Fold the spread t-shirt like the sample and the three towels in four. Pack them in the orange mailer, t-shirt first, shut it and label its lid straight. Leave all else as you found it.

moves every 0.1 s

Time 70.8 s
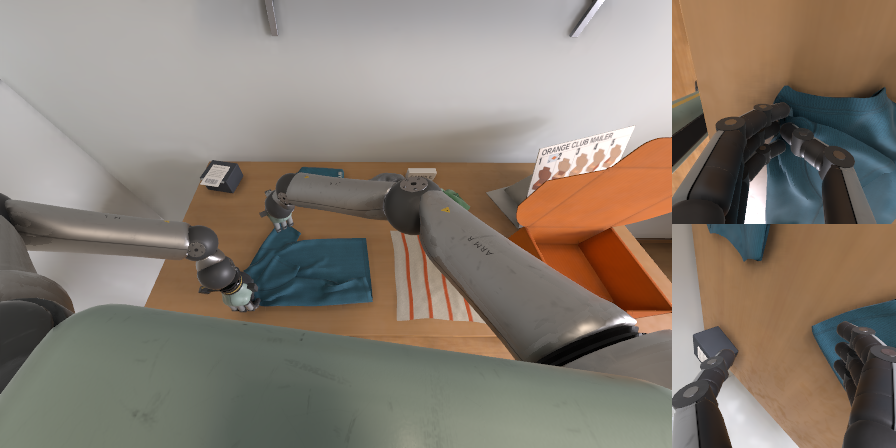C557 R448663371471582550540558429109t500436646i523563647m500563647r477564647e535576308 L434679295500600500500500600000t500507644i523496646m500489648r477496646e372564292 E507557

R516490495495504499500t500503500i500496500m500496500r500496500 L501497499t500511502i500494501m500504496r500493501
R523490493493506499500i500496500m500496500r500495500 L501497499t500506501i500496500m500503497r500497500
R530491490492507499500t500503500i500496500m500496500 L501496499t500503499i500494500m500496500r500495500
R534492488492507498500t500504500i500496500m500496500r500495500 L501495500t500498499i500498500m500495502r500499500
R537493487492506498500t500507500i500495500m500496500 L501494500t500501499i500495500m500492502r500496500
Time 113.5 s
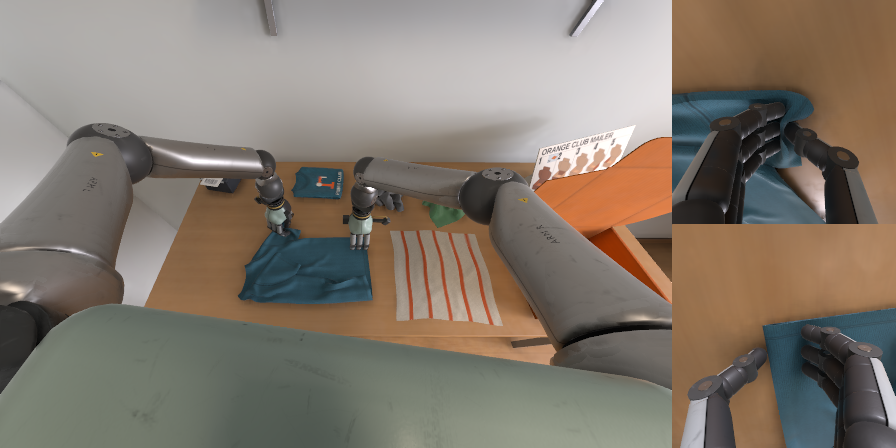C557 R522681350500600492500492400036t500472644i523527646m500526646r477526646e568575312 L452681362500600500555500583001t500509644i523492646m500490647r477492646e408562323 E507557

R501501497501500500500t500499501m500501500
R501500497503500500500
hold
R501499499t500500501i500499500m500499500r500499500
Rt500501500i500500501m500499500
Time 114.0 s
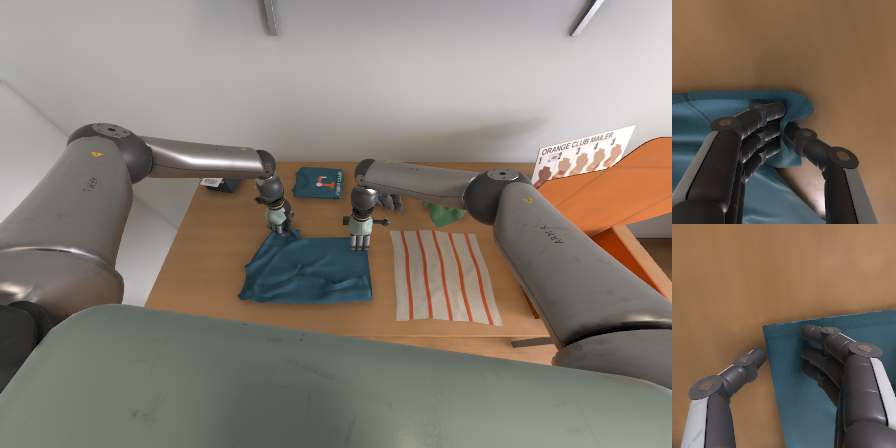C557 R521681350500600495500495400037t500472645i523526646m500526646r477526646e570575311 L452681362500600500555500583001t500509644i523492646m500490647r477492646e408562323 E507557

R501500500t500504500i500498500m500498500r500498500
R501500500t500505499i500498500m500497500r500497500
R501500500
Rt500504499i500497499m500497499r500497499
R501499500t500504499i500497499m500497499
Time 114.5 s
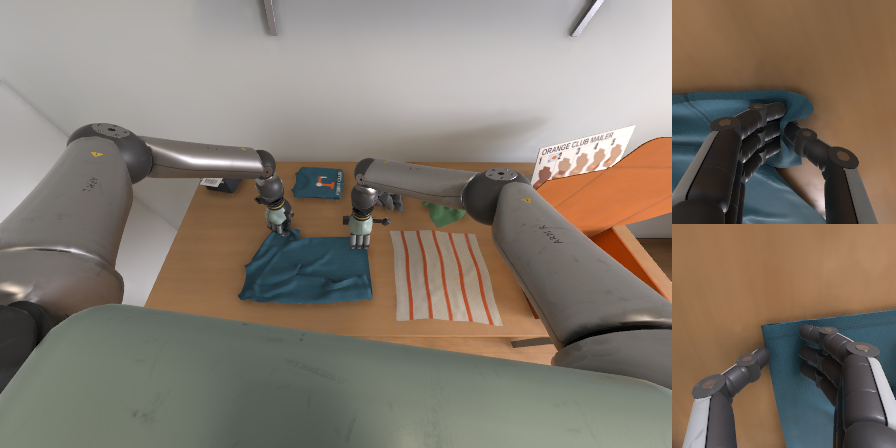C557 R522681350500600495500495400029t500476644i523524646m500523646r477523646e570575311 L452681362500600500555500583001t500509644i523492646m500490647r477492646e408562323 E507557

Ri500497500r500497500
R501499500m500498500
R500499500i500498500
R500499500t500502500i500498500m500498500r500498500
hold
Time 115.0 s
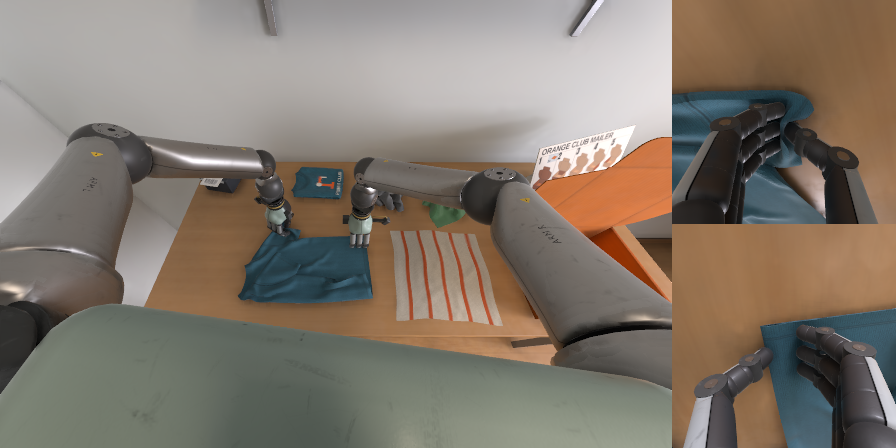C557 R521681351500600495500495400024t500479643i523521646m500521646r477520646e569575311 L452681362500600500555500583001t500509644i523492646m500490647r477492646e408562323 E507557

Rt500502500i500498500m500498500
Rt500502500r500498500
Ri500498500m500498500
Rt500502500 Lt500497499i500501500m500502499r500501499
Ri500498500m500498500r500498500 Lt500494498i500503499m500504498r500503499
Rt500502500 Lt500493497
Ri500498500
Rm500499500r500498500 Lm500505498r500502499
Rt500502500i500498500m500498500
hold
Rt500501500
R501498499t500499501i500501500m500500501r500501500 L501498499
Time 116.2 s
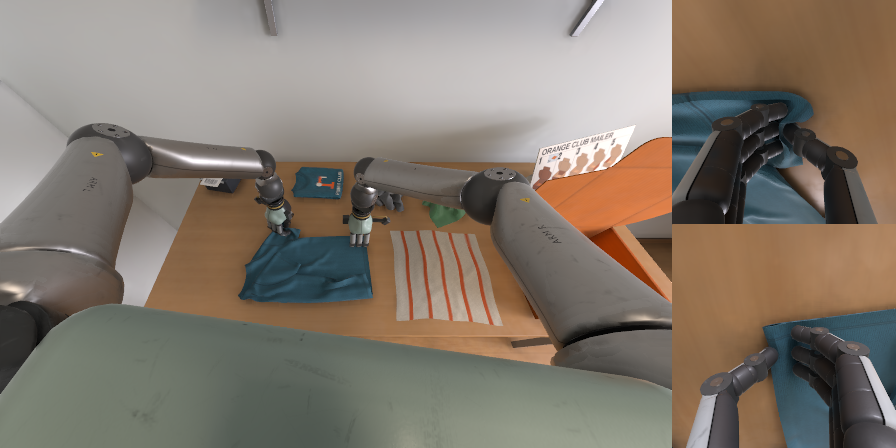C557 R521681351500600495500495400013t500485643i523516646m500516646r477516646e569575311 L452681362500600500555500583000t500508644i523494645m500490646r477495645e408562322 E507557

R501496499t500496501i500502500m500502501r500502500 L501497499
R501493499501500500500t500492502i500505501m500506501r500506501 L501495498500499500500
R501492499502500500500t500496501i500502500m500503500r500503500 L501493498
R501493500t500494501i500504500m500505500r500505500 L501490498500498500500
R500495500502500501500t500498500i500501500m500501500r500501500 L500488496500497500500
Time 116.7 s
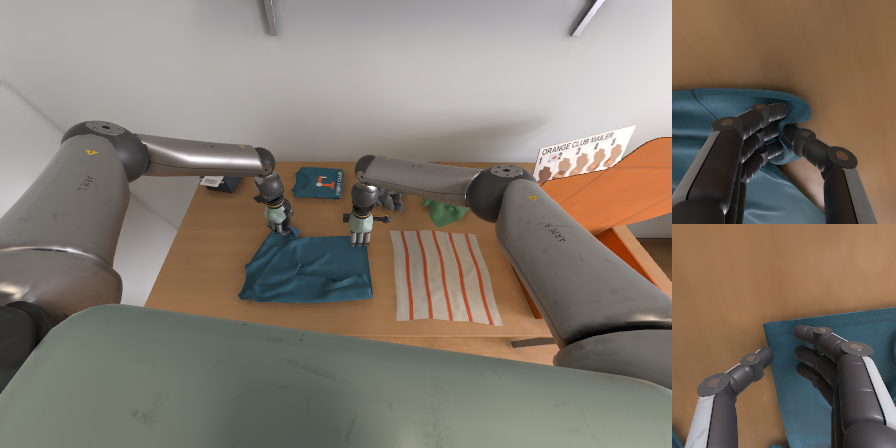C557 R522678351501600496500496400023t500479645i523520646m500520646r477520646e571574312 L452678361500600500554500584000t500508644i523494645m500489646r477495645e407561322 E507557

R499495500t500495500i500505500m500505500r500504500 L500486494500496500500
R499496500502500500500t500498500i500502500m500502500r500501500 L500484493500496501500
R499497501t500495500i500505500m500505500r500504500 L501482492500496501500
R500497501501500500500t500498500i500501500m500501500r500502500 L501481490500495500500
R499497501501500500500t500495500i500504500m500504500r500505500 L500480488500492500500
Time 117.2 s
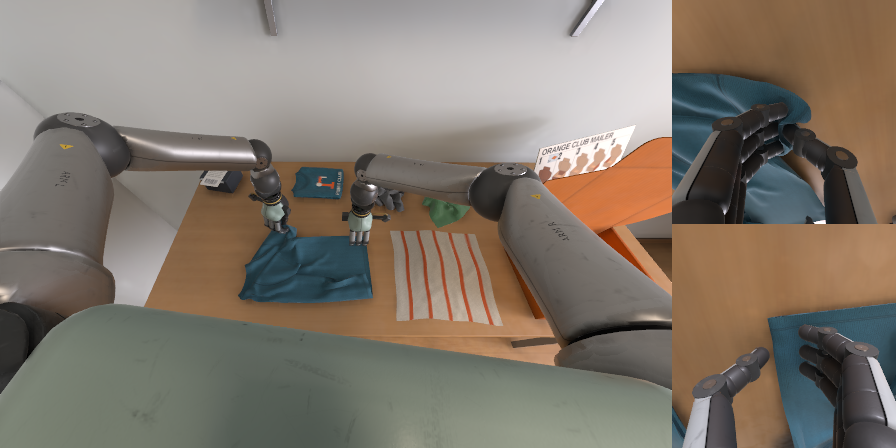C557 R521677352500600499500499400033t500474645i523524646m500525647r477524647e572573312 L452670358500600500547500588000t500508644i523495645m500489646r477495645e402557320 E507557

R499498501t500498500i500501500m500501500r500502500 L500479485500489500500
R499498501t500495500i500505500m500505500r500504500 L500479482500488500500
R499498501t500499500i500502500m500502500r500501500 L500479479500487500500
Rt500496500i500505500m500505500r500504500 L501482477500486500500
Rt500499500i500501500m500501500r500502500 L501485476500486500500
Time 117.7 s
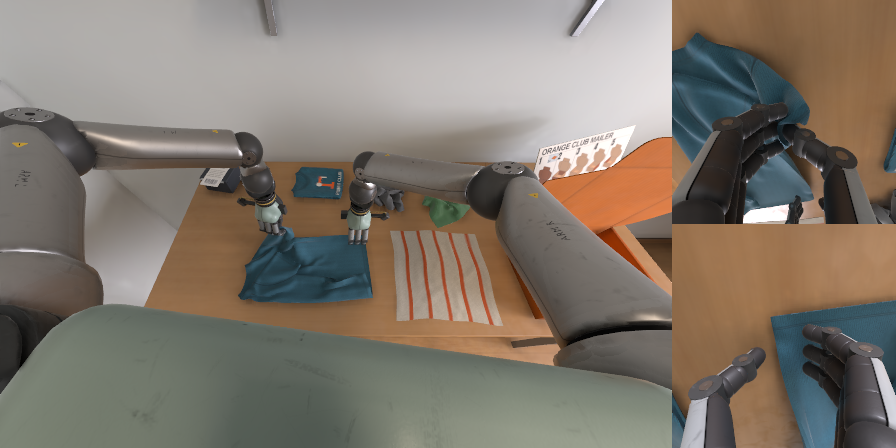C557 R520676354500600500500500400040t500471645i523528647m500528647r477528647e571572312 L452659348500600500525500597000t500507643i523495645m500489646r477495645e394553316 E507557

R501499499t500495500i500504500m500504500r500505500 L501488476499486500500
Rt500498500i500501500m500501500r500501500 L500491478499487500500e494496496
Rt500495500i500504500m500504500r500504500 L500494482500490500500
Rt500493500i500507500m500507500r500506500 L501496486500493500500
Rt500490500i500510500m500510500r500510500 L501497492
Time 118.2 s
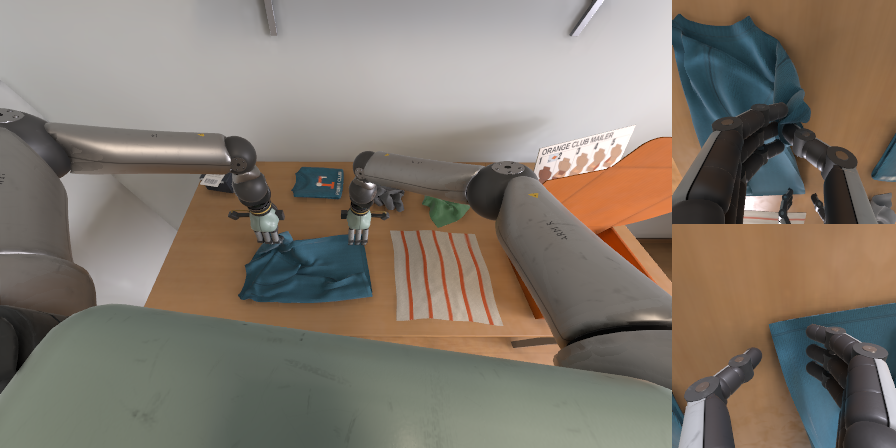C557 R520676354500600500500500400047t500467645i523532647m500532647r477532647e571572312 L452655339500600500505500600000t500507643i523495645m500489646r477495645e390551313 E507557

hold
hold
hold
hold
hold
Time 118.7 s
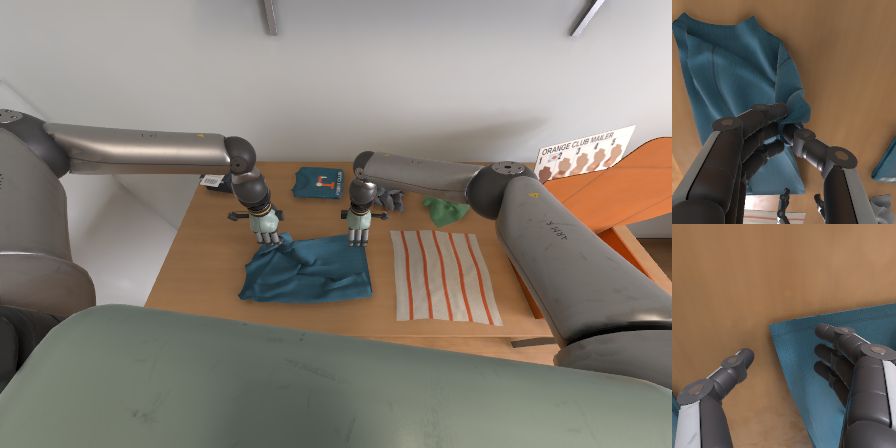C557 R520676354500600500500500400065t500458645i523541646m500541647r477541647e571572312 L452655338500600500503500600000t500507643i523495645m500489646r477495645e390551313 E507557

R497499498499500500500m500499500r500499500
R493499498498500500500t500501500i500498500m500498500
R489498497497500500500t500503500r500498500
R486498497496500500500t500501500i500499500m500499500
R483498496495500500500t500501500m500499500r500499500
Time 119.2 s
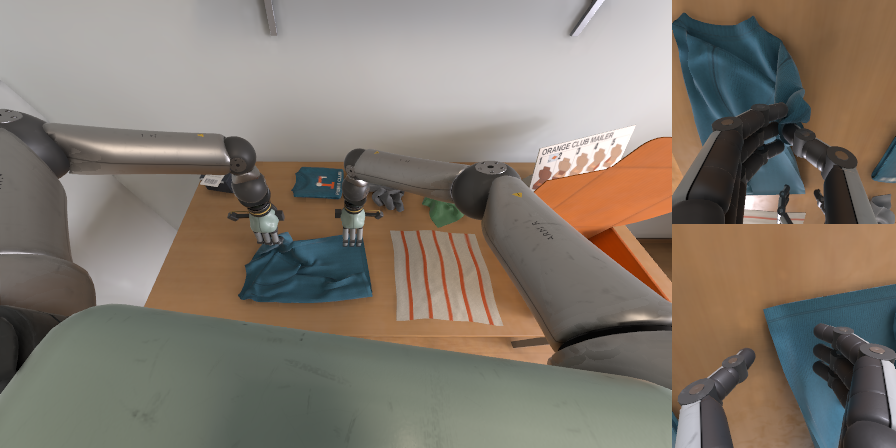C557 R514676353500600494500494400062t500459645i523539647m500539647r477539647e564573313 L452655338500600500504500600000t500507643i523495645m500489646r477495645e390551313 E507557

R482499495495500500500t500505500i500497500m500497500r500497500e469496501
R483499494495500500500t500503500e468494501
R483498494495500500500i500498500m500499500r500498500e468495499
R483501494t500506500i500497500m500497500r500496500
R482503494t500501500i500499500m500499500r500499500
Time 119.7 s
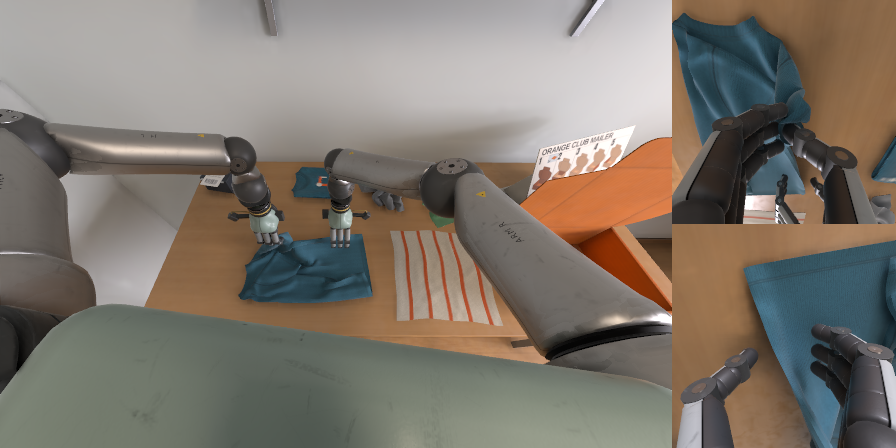C557 R504676351500599486500486401055t500463645i523536647m500536647r477536647e549571312 L452655337500600500504500600000t500507643i523495645m500489646r477495645e390551313 E507557

R482505492i500499500
R484506491
R489506487
R494503484t500499500
R498501480
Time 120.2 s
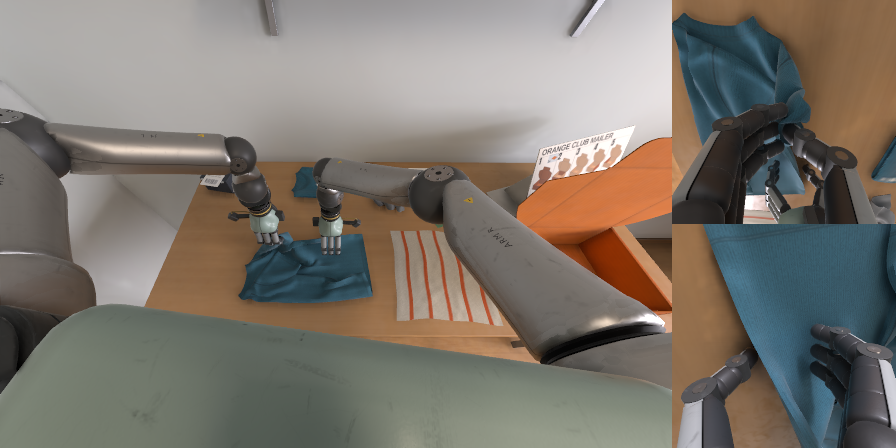C557 R497679345500599486500486401055t500463645i523536647m500536647r477536647e545574311 L452655338500600500504500600000t500507643i523495645m500489646r477495645e390551313 E507557

R500500478
R504499484
R508499493
R514499498
R520499501
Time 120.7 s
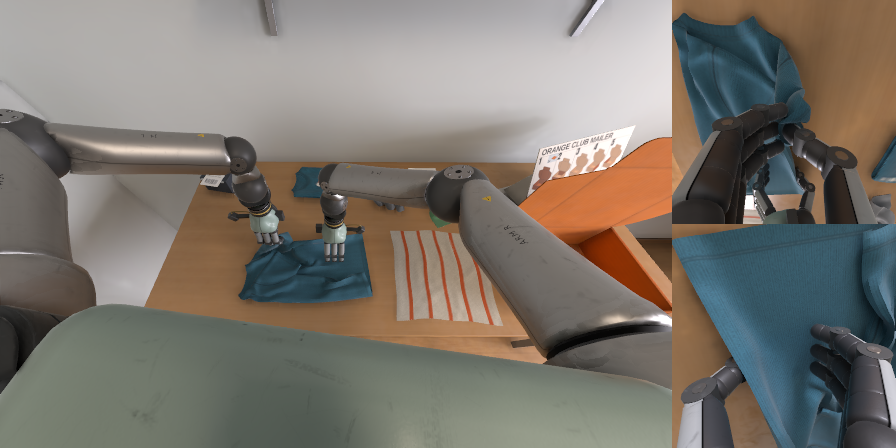C557 R500679340500599487500487401056t500463645i523536647m500536647r477536647e553574312 L452655338500600500504500600000t500507643i523495645m500489646r477495645e390551313 E507557

R522499502
R521499502
R521499503
R520499503
R518499503
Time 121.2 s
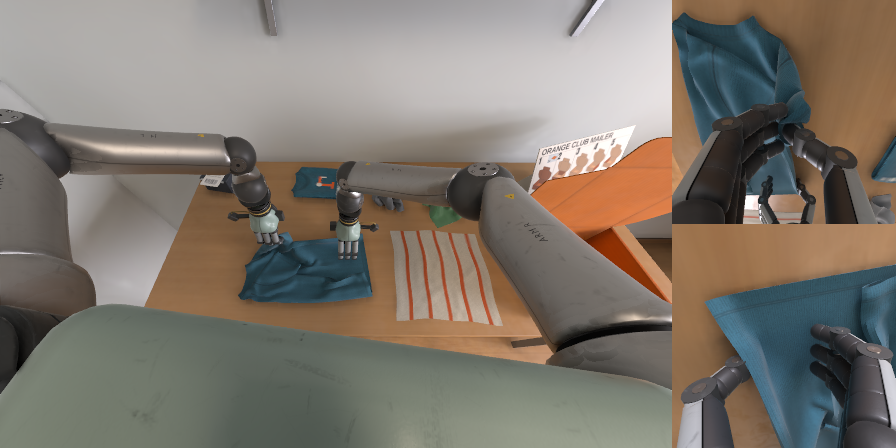C557 R511679342500599486500486401056t500463645i523536647m500536647r477536647e562573313 L452655338500600500504500600000t500507643i523495645m500489646r477495645e390551313 E507557

R516500502
R512500501
R509499501
hold
hold
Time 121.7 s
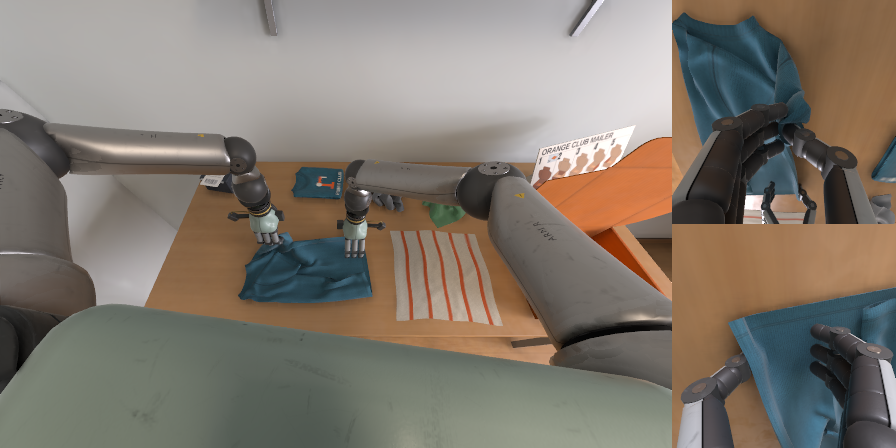C557 R517679343500599486500486401056t500463645i523536647m500536647r477536647e566573312 L452655338500600500504500600000t500507643i523495645m500489646r477495645e390551313 E507557

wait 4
R501499499t500501500
R501499500t500504500i500498500m500498500r500498500
R501498501501500500500t500501500i500499500
R501498501t500504500i500495500m500495500r500495500
R501498501t500505500i500495500m500495500r500495500
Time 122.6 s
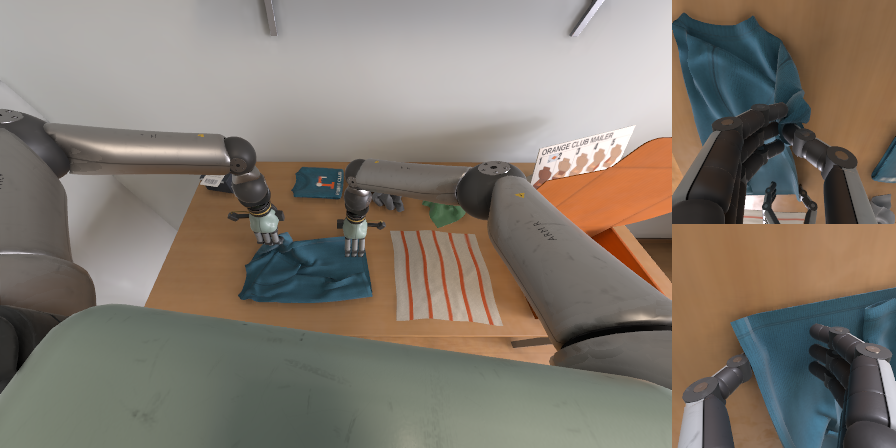C557 R517679344500599487500487401053t500465645i523535647m500535647r477535647e566572312 L452655338500600500504500600000t500507643i523495645m500489646r477495645e390551313 E507557

R501498501501500500500i500495500m500495500r500495500
R501498501t500505500i500495500m500495500r500495500
R501499501501500500500t500505500i500495500m500495500r500495500
R501499501t500505500i500495500m500494500r500495500
R501498501501500500500t500506500i500495500m500494500r500495500
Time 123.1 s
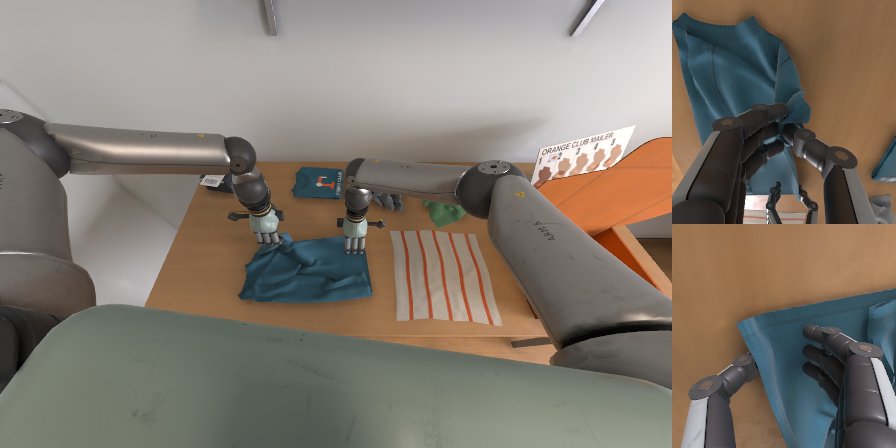C557 R517679345500599488500488401038t500471645i523527647m500527647r477527647e566572313 L452655338500600500504500600000t500507643i523495645m500489646r477495645e390551313 E507557

R501498501t500506500i500495500m500494500r500495500
R501498501501500501500t500506500i500495500m500494500r500495500
R501498501t500506500i500495500m500495500r500495500
R501498501501500500500t500506500i500495500m500495500r500495500
R501499501502500500500t500505500i500495500m500496500r500495500
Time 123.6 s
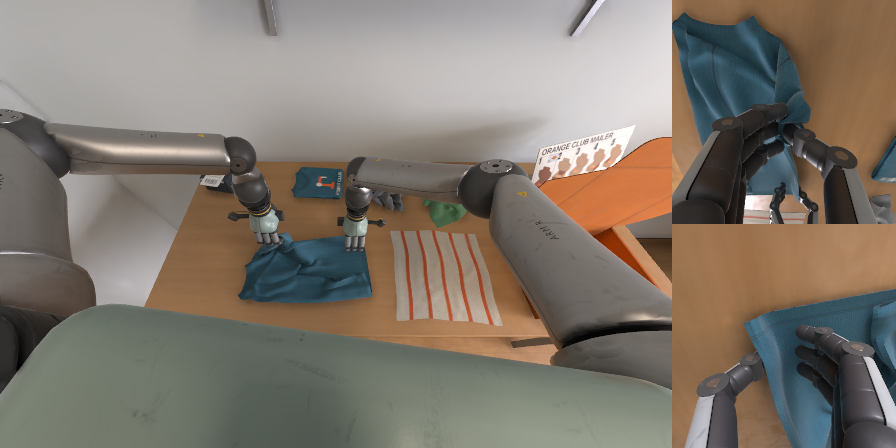C557 R517678346500599490500490401023t500478645i523521647m500519647r477520647e567572313 L452655338500600500504500600000t500507643i523495645m500489646r477495645e390551313 E507557

R501499501t500505500i500495500m500495500r500495500
R501498501501500500500t500505500i500495500m500495500r500495500
R501498501t500502500i500499500m500498500r500499500
R501498501501500500500t500505498i500497499m500497499r500497499
R501498501t500503500i500497500m500497500r500497500
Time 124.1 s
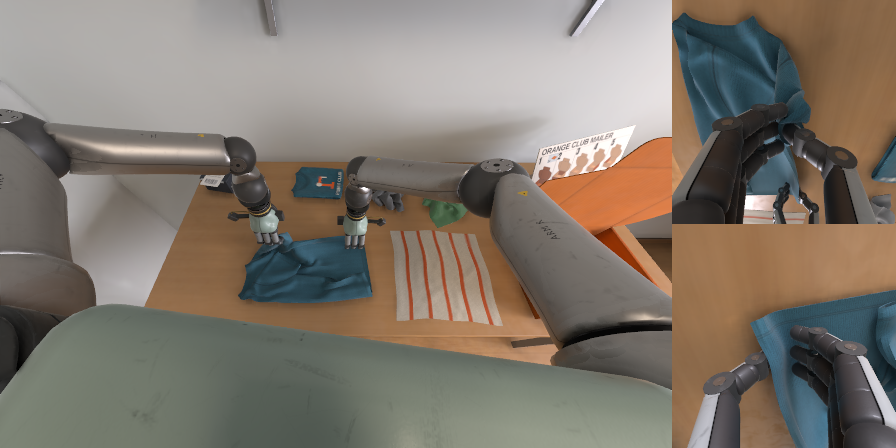C557 R517678347500600492500492400011t500485645i523515647m500514647r477515647e567571313 L452655338500600500504500600000t500507643i523495645m500489646r477495645e390551313 E507557

R501498501501500500500t500505500i500495500m500495500r500495500
R501498501m500495500
Rt500504500i500495500m500495500r500495500
R501498498t500505500i500495500m500495500r500495500
Rt500505500i500495500m500495500r500495500
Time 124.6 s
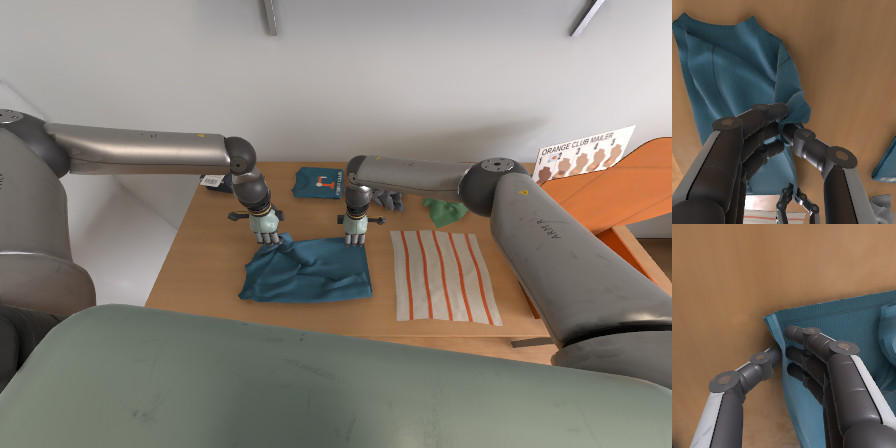C557 R517677348500600493500493400001t500489645i523509647m500508647r477508647e567571313 L452655338500600500504500600000t500507643i523495645m500489646r477495645e390551313 E507557

R501498498t500505500i500495500m500494499r500495500
R501498497t500507499i500495500m500492499r500495500
Rt500502499i500495500m500497499r500494500
Rt500504498i500499500m500495498r500499500
Rt500509497i500498499m500492497r500498499
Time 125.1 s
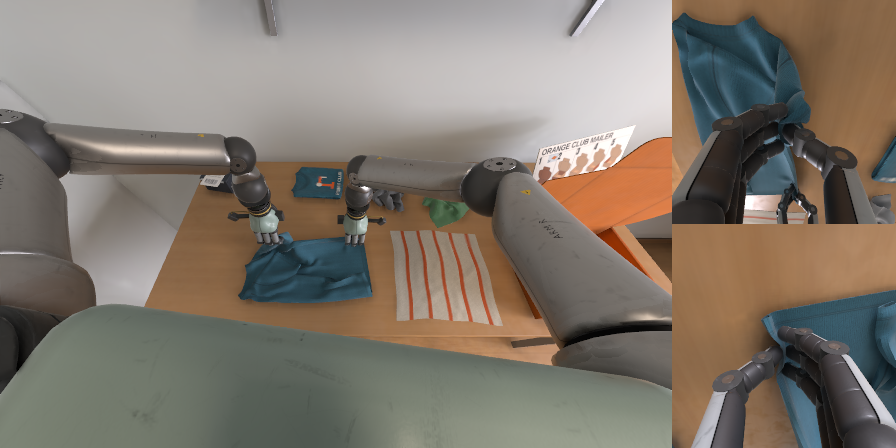C557 R517677348500600493500493400001t500490646i523502646m500509649r477502647e568571313 L452655338500600500504500600000t500507643i523495645m500489646r477495645e390551313 E507557

Rt500512495i500497498m500491496r500497498
Rt500513495i500496498m500490496r500496498
Rt500513494
hold
hold
hold
Rt500511495
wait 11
R501495496502500500500 L501499497501498500500
R501491493504500500500 L501500495502496500500
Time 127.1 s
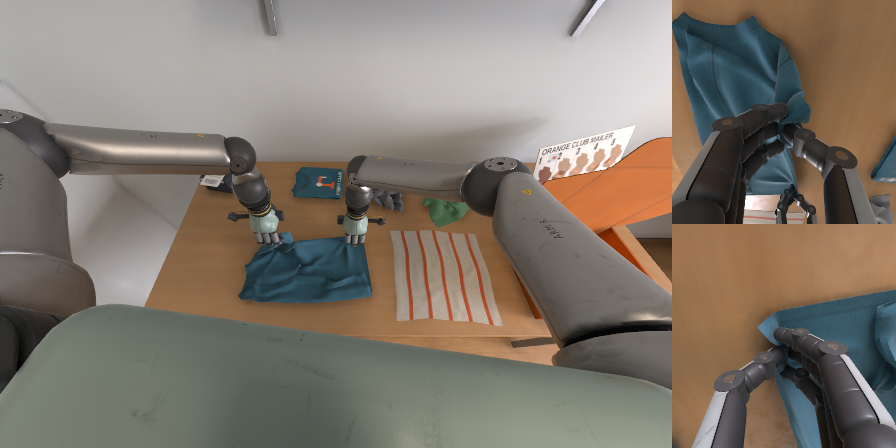C557 R517676347500600494500494400000t500492646i523499645m500510649r477500646e569570313 L452655337500600500502500600000t500507643i523495645m500489646r477495645e390551313 E507557

R502489490506500500500 L501500492503494500500
R502488487507500500500 L501501490504493500500
R502488484509500500500 L501503487505491500500
R502489482510500500500 L501506484506489499500
R502492482510500500500e514495498 L501510483507489499500
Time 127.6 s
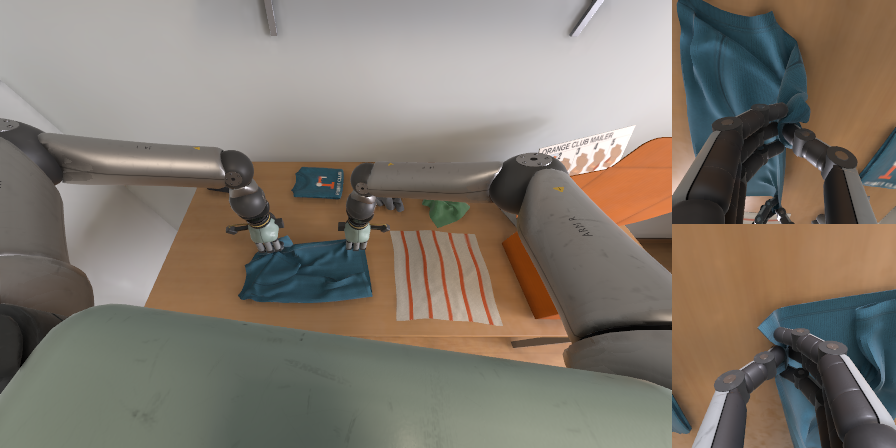C557 R517671341500600508500508400000t500493646i523499645m500510649r477499645e579568312 L452657332500600509487492599000t500507643i523495645m500489646r477495645e387554310 E507557

R501496482510500500500 L501512481507489499500
R501500483509500500500 L500512482507490499500
R502503485508500501500 L500513482507490498500
R502505486508500500500 L501513483506491498500
R501506486508500500500 L501513483506491499500
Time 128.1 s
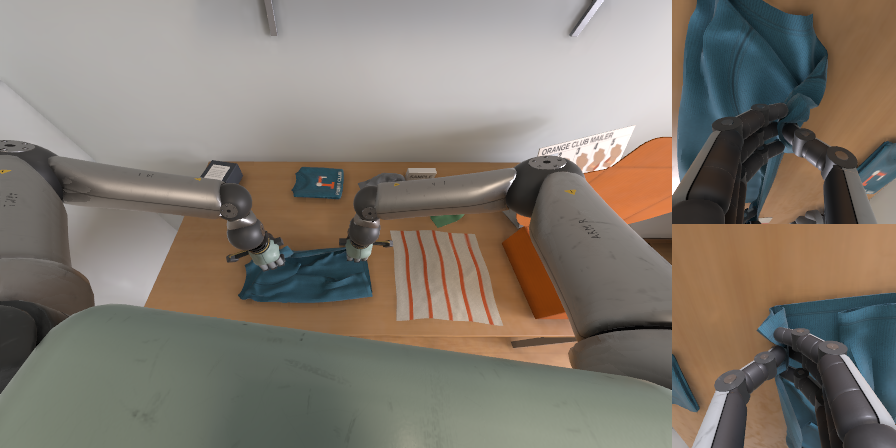C557 R518671333500597525500525403000t500493645i523499645m500511649r477499645e583568311 L452664323500598521468480593000t500507643i523495645m500489646r477495645e385560308 E507557

R501506487507500500500 L501513484506492499500
R502507487506500500500 L501514484505493498500
R501507488505500500500 L501513485504494498500
R501507489504500500500 L500511487503495498500
R501505492503500501500 L501508490503496499500
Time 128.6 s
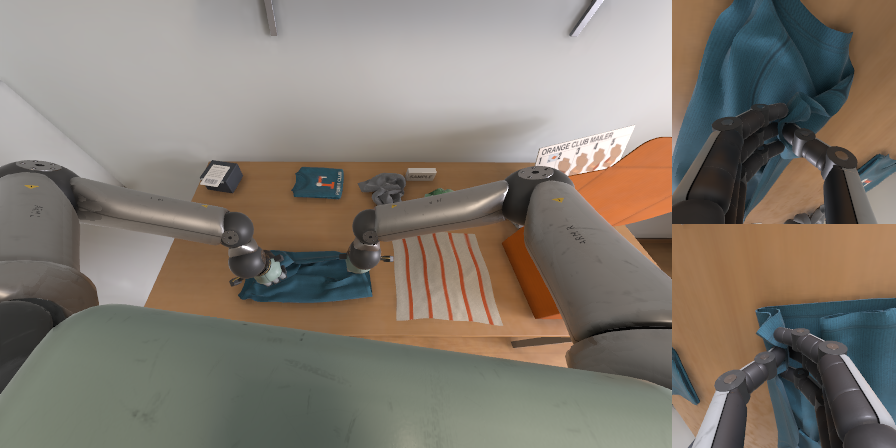C557 R518675327500594535500535406000t500493645i523499645m500511649r477499645e583573310 L452671316500596529455474586000t500507643i523495645m500489646r477495645e385568306 E507557

R501504494502500501500 L501506493502497499500
R501502496 L501503495e501500500
Le501497501
hold
hold
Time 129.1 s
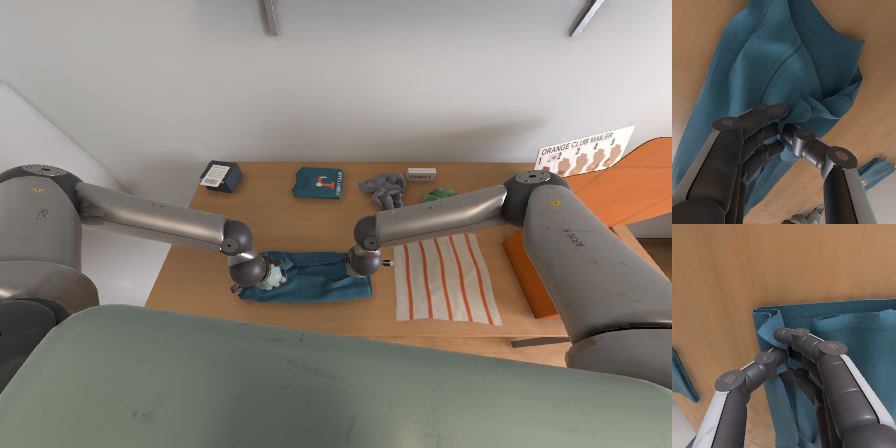C557 R518676326500593537500537407000t500493645i523499645m500511649r477499645e583574309 L452673314500595531453473584000t500507643i523495645m500489646r477495645e385569306 E507557

hold
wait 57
R501499498499500500500 L501500497
R502499498498500500500 L501500495499500500500t500495498
R502499498497500500500t500505497i500503501m500490496r500502500 L501500493498500500500t500497499i500499500m500504499r500499501
R502499497496500500500t500502499i500504502m500492497r500504501 L501500493498500500500t500502501i500496501m500502500r500496502
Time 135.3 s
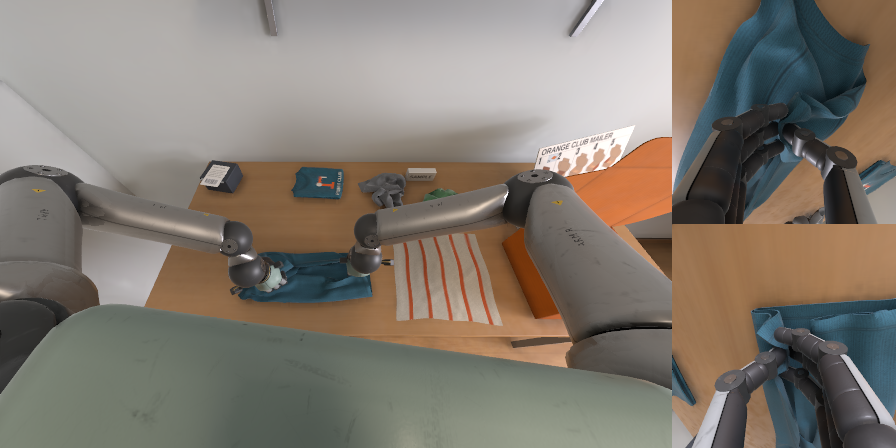C557 R518676325500594534500534406000t500494645i523500645m500511649r477500645e584574309 L452674312500596529453475585000t500507644i523494645m500489647r477494645e385569306 E507557

R503498497495500500500t500496500i500509502m500497497r500509501 L501500493497500501500t500507501i500493501m500498500r500493501
R503498499494500500500t500499500i500505501m500494497r500505501 L500499493497501501500t500505501i500495501m500501500r500495501
R502499499494500500500t500496500i500506501m500498497r500507501 L500499494497502500500t500508501i500494501m500496500r500494501
R502500499495500500500t500498500i500502500m500496498r500502501 L500499495497502500500t500503501i500498501m500499500r500498501
R503499499495500500500t500495499i500505500m500500497r500505500 L500499495497502501500t500505500i500495500m500495500r500495500
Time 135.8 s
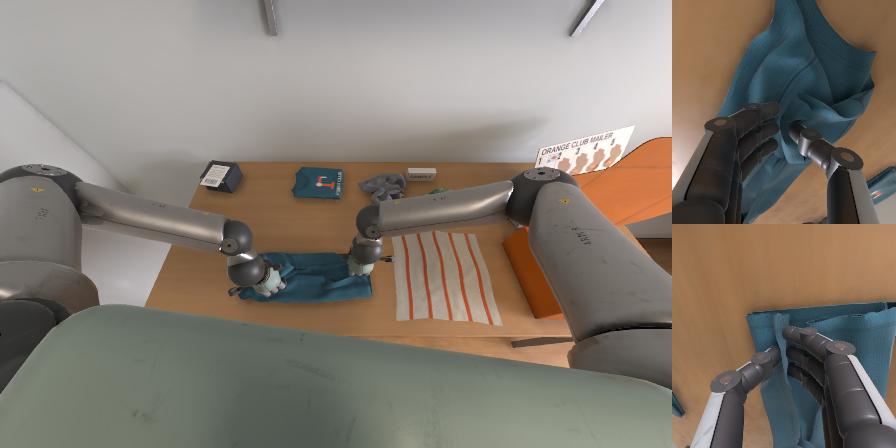C557 R519676325500597524500524403002t500490645i523507647m500509647r477508647e585573309 L451674309500597523455479587010t500514645i523487647m500487647r477488647e385569306 E507557

R503499499494500500500t500497500i500502500m500499498r500501500 L501499495497502501500t500502500i500499500m500499500r500498500
R503499499495500500500t500494500i500505500m500503499r500504500 L501499495497502501500t500505500i500496500m500495500r500495500
R504499499495500500500t500498500i500502500m500503501r500502500 L501499495496502500500t500501500i500499500m500499500r500499500
R504499499494500500500t500496500i500505500m500506501r500506500 L500500494496503500500t500504500i500495500m500496500r500496500
R504500499493500500500t500499500i500502500m500503501r500503500 L498500494495504501500t500501500i500498500m500499500r500499500
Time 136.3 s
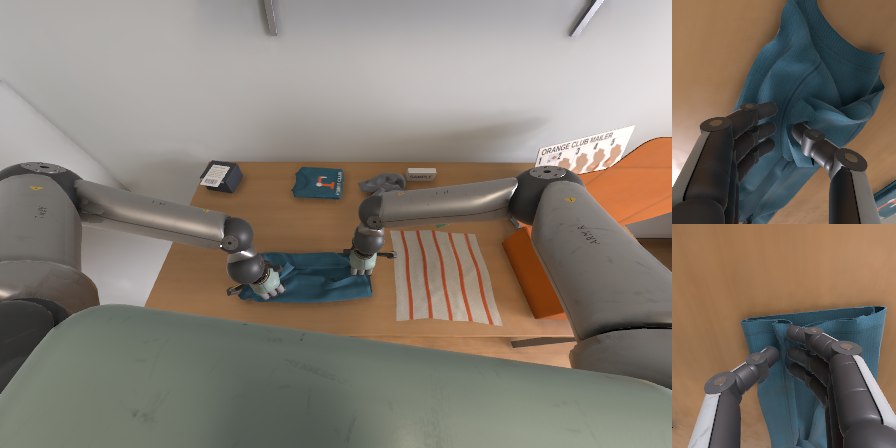C557 R521676324500599513500513401010t500485645i523512647m500512646r477513647e586572309 L451674307500599516460485590018t500518645i523483646m500483647r477483647e385568307 E507557

R505502498493500500500t500496500i500505500m500506501r500505500 L497501493493505501500t500505500i500495500m500495500r500495500
R506503497493500500500t500499500i500502500m500502501r500502500 L496502493493505501500t500502500i500499500m500499500r500499500
R506503495493500500500t500496500i500505500m500505500r500505500 L495502491493506500500t500505500i500496500m500496500r500496500
R505502492494500500500t500499500i500502500m500501500r500501500 L495501489493506500500t500501500i500499500m500499500r500499500
R503502481t500496500i500504500m500504500r500504500 L496501485494506501500t500504500i500496500m500495500r500495500
